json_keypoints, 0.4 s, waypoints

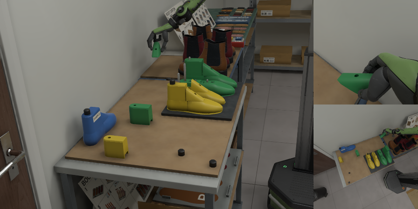R 264 -814 187, 26 -14 -96, 34 -91 23, 34, tips 15 22 124, 23 71 125, 6 71 125, -10 43 56. Base. Camera 2016 42 746, -82 -41 -41, -42 90 -7
{"arm": {"points": [232.9, -796.7, 301.6, 254.8, -788.8, 180.8, 273.2, -838.5, 193.0], "thumb": [14.7, 21.9, 124.4], "index": [23.4, 71.3, 125.4], "middle": [6.2, 71.2, 125.3], "ring": [-9.8, 43.1, 55.6]}, "base": [0.0, 0.0, 0.000]}

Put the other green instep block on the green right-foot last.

{"arm": {"points": [341.6, -725.6, 322.9, 362.7, -710.3, 204.1, 390.1, -737.5, 212.0], "thumb": [18.2, 52.2, 114.4], "index": [21.7, 55.5, 121.5], "middle": [5.6, 55.8, 119.7], "ring": [-9.8, 43.2, 55.7]}, "base": [0.1, 0.0, 0.000]}
